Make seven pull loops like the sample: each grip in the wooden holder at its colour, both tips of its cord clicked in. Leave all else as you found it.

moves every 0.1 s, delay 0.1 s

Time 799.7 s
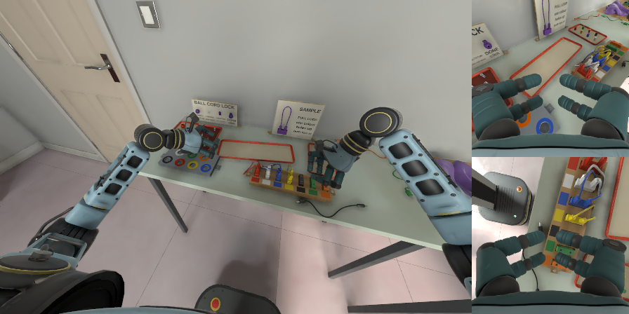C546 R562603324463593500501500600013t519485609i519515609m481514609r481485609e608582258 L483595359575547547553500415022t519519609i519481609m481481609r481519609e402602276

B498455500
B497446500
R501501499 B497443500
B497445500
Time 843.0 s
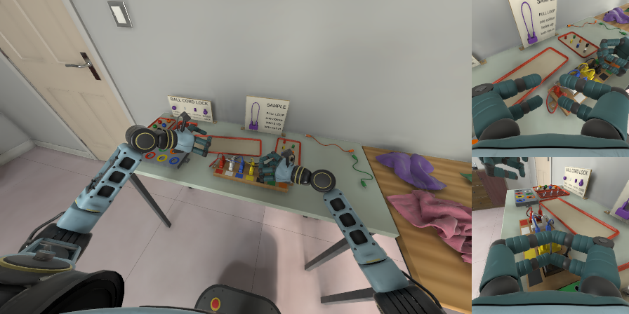C545 R522610349421525556558500582000t519496609i519506610m481506608r481494608e587611247 L477593362572545553559500419021t519519609i519481609m481481609r481519609e401600274

R499498500t500490501i500509500m500509501r500491501 L551503478509515485500
R499498499m500509502r500491502 L553503476509514484500
R498496494m500504502 L546503479508512486500
R497494488m500501501r500498501 L536502483507509488500
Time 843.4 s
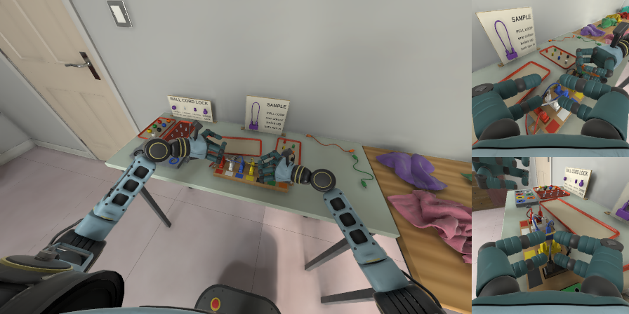C546 R522609349421524556557500582009t519487609i519512608m481512608r481488608e587611246 L491593356584532545548499412021t519519609i519481609m481481609r481519609e408606272

R495491480 L521501489
R494487474499500500500r500501500 L510501494
R501482472495502499500
R511479474489504498500
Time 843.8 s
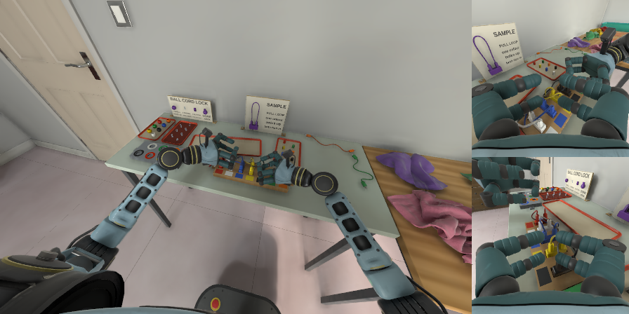C546 R520606344421524556558500582013t519485609i519514609m481515609r481485609e589612243 L502593350591518538539500408021t519519609i519481609m481481609r481519609e413611270

R524481481484506496500 L500501499
R533487487481508496500
R540493491480510495500
R543497492479511495500
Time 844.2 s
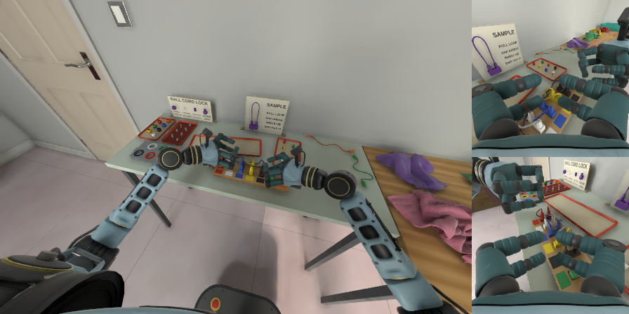C546 R526600337425535556563510577013t519485609i519514609m481515609r481485609e596608240 L502593350591518538539500408021t519519609i519481609m481481609r481519609e413611270

R545499493479512495500
R545501492480513495500
R545502492481514494500
R546502491482514494500
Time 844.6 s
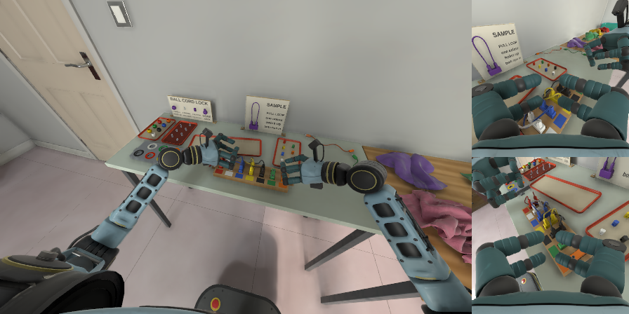C546 R541600335435552555573523564013t519485609i519514609m481515609r481485609e603603239 L502593350591518538539500408021t519519609i519481609m481481609r481519609e413611270

R546501491482515494500
R546502491482516494500
R546502491483517494500
R547501491484518494500
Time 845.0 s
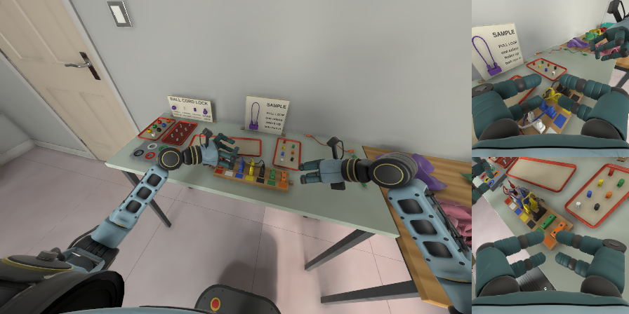C546 R556601332448567553584530545013t519485609i519514609m481515609r481485609e609598238 L502593350591518538539500408021t519519609i519481609m481481609r481519609e413611270

R547502490485518493500
R547501490486519493500
R547501489487519493500
R548501489488520493500
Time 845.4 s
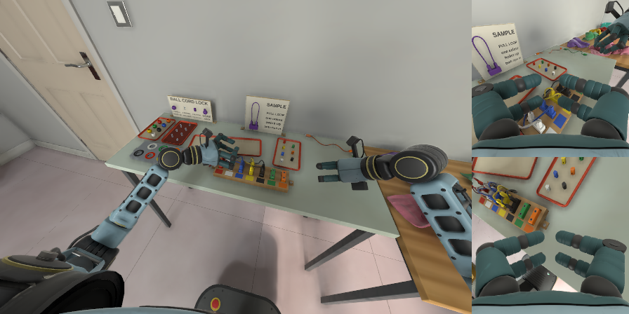C546 R572601329464579549593529522013t519485609i519514609m481515609r481485609e614592237 L502593350591518538539500408021t519519609i519481609m481481609r481519609e413611270

R548501489489520492500
R548500489490520492500
R548500488490521491500e511483494
R548500488491521491500
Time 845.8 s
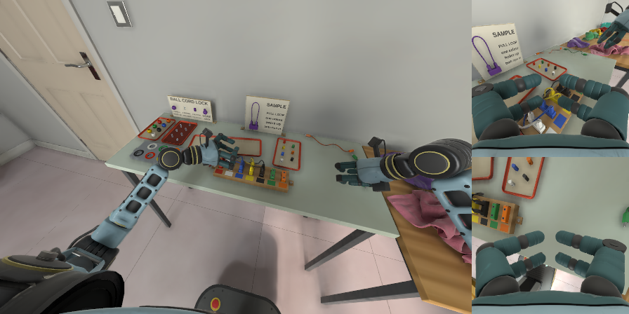C546 R586602326479587545597524500013t519485609i519514609m481515609r481485609e617587234 L502593350591518538539500408021t519519609i519481609m481481609r481519609e413611270

R548500488493522491500
R548499488494522491500
R548499487495522491500
R547499487495521490500
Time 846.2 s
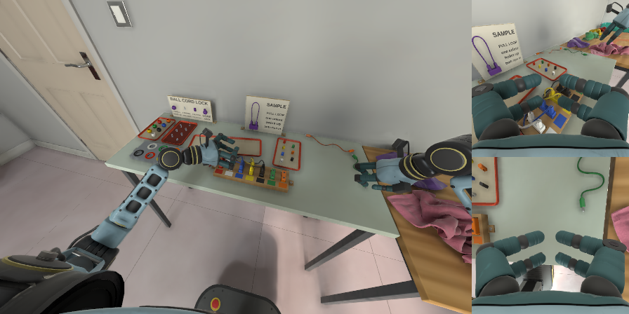C546 R605602321500592539595512471013t519485609i519514609m481515609r481485609e620582232 L502593350591518538539500408021t519519609i519481609m481481609r481519609e413611270

R540499489497518491500
R531499491498515493500
R518499494
R509500496
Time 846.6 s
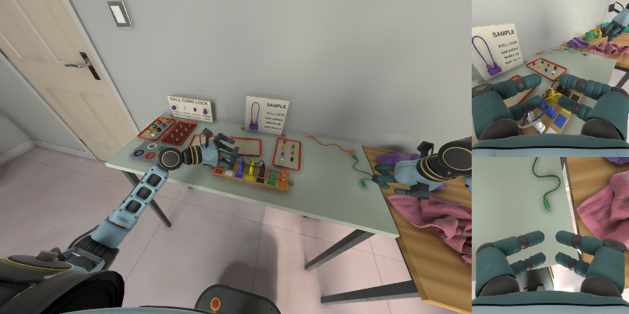C546 R619601318516593533587502451013t519485609i519514609m481515609r481485609e622579230 L502593350591518538539500408021t519519609i519481609m481481609r481519609e413611270

hold
R500501499500501499500
hold
hold
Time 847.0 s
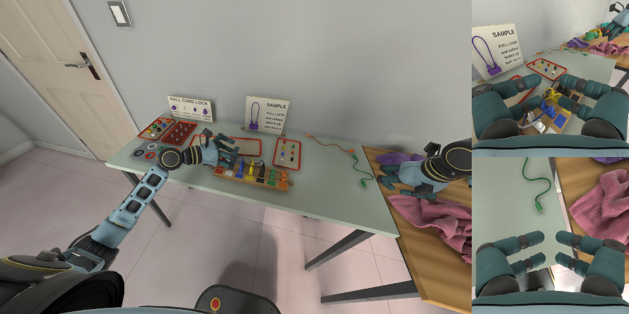C546 R622601317519593532585501447013t519485609i519514609m481515609r481485609e622579229 L502593350591518538539500408021t519519609i519481609m481481609r481519609e413611270

hold
R500500499 B504500500
B514500500
B527500500
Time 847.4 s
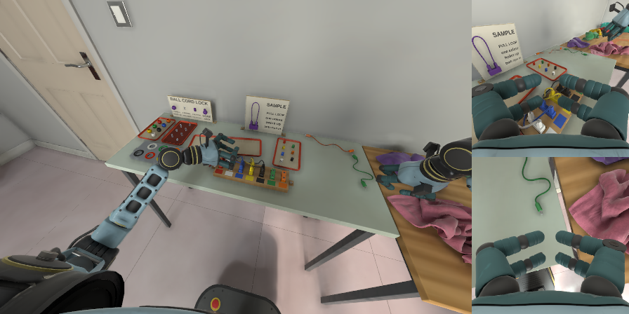C546 R622601317520593532585500447013t519485609i519514609m481515609r481485609e622579230 L502593351591518538539500408021t519519609i519481609m481481609r481519609e413611270

B540499500
B547499500
B549499500
B543499501
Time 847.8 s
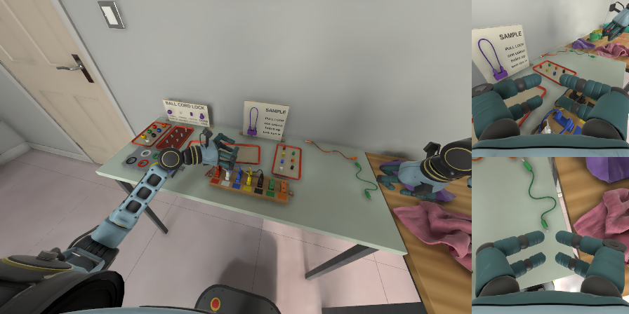C545 R622602322520593532585500447013t519485609i519514609m481515609r481485609e622580235 L503594356591518538539500408021t519519609i519481609m481481609r481519609e413612276

B534499501
B520500500
hold
hold
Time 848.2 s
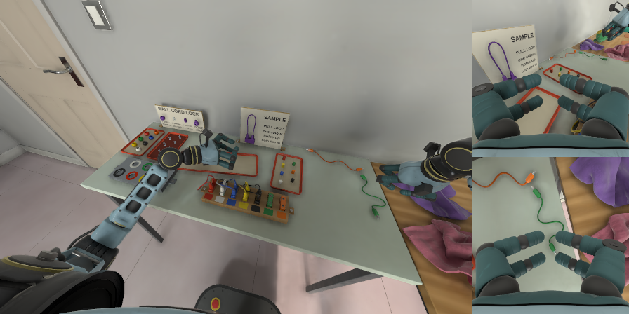C545 R622600315520593532585500447013t519485609i519514609m481515609r481485609e623577227 L503592348591518538539500408021t519519609i519481609m481481609r481519609e413609267

hold
hold
hold
hold
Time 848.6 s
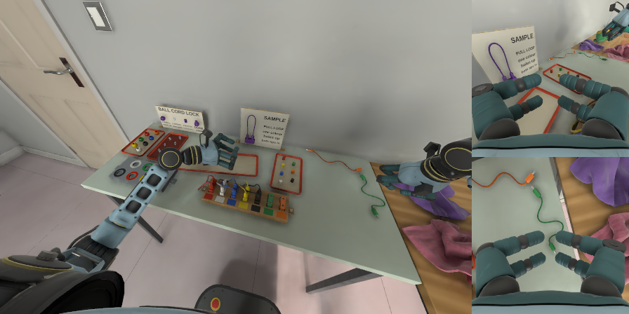C545 R622600315520593532585500447013t519485609i519514609m481515609r481485609e623578227 L503592348591518538539500408021t519519609i519481609m481481609r481519609e413609267

hold
R500509499
R500519499
R500533499
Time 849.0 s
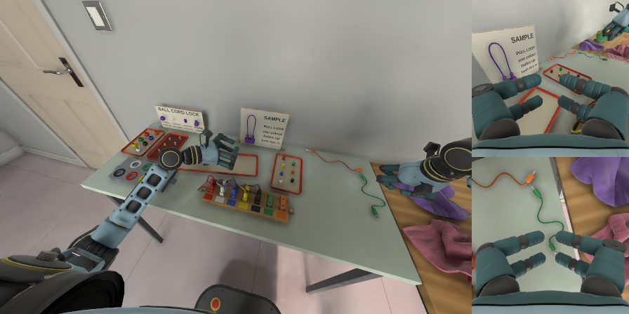C545 R622600314520593532585500447013t519485609i519514609m481515609r481485609e623578227 L503592348591518538539500408021t519519609i519481609m481481609r481519609e413609267

R499541499
R499541500
R499534500
R500521499
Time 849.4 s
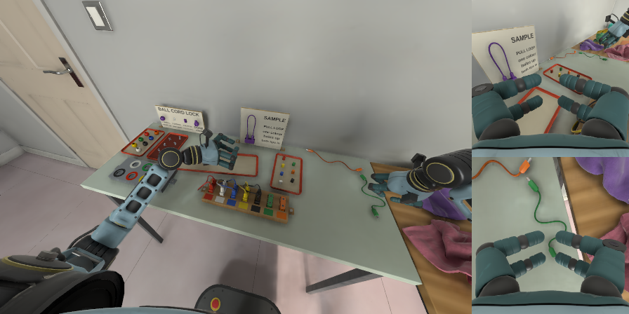C545 R622612315520593532585500447013t519485609i519514609m481515609r481485609e622581224 L503592348591518538539500408021t519519609i519481609m481481609r481519609e413609267

hold
R499504499
hold
hold
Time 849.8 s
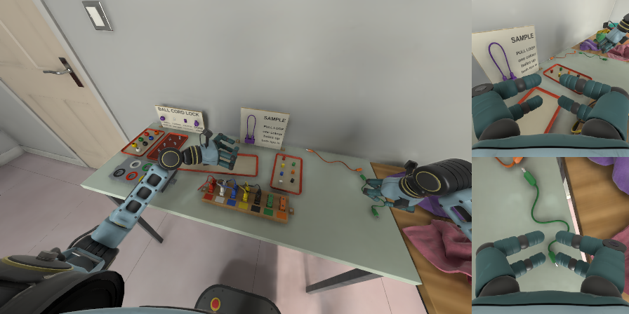C545 R622617315520593532585500447013t519485609i519514609m481515609r481485609e621582223 L503592348591518538539500408021t519519609i519481609m481481609r481519609e413609267

hold
R500508499
R501517499
R501524500
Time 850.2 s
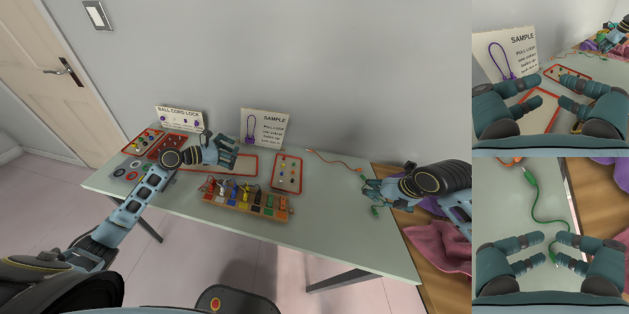C545 R622618315520593532585500447013t519485609i519514609m481515609r481485609e621582223 L503592348591518538539500408021t519519609i519481609m481481609r481519609e413609267

R500526500
R500522500
R500516499
R500510499
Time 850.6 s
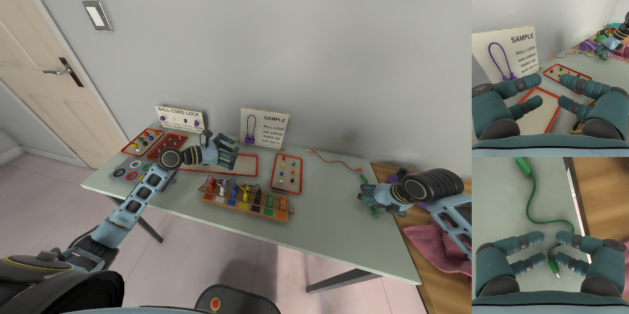C545 R622626315520593532585500447013t519485609i519514609m481515609r481485609e620584222 L503592348591518538539500408021t519519609i519481609m481481609r481519609e413609267

R499505499
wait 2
Rt500505500i500495500m500496501r500504501
hold
R500503499500501500500t500505500i500495500m500496501r500504501
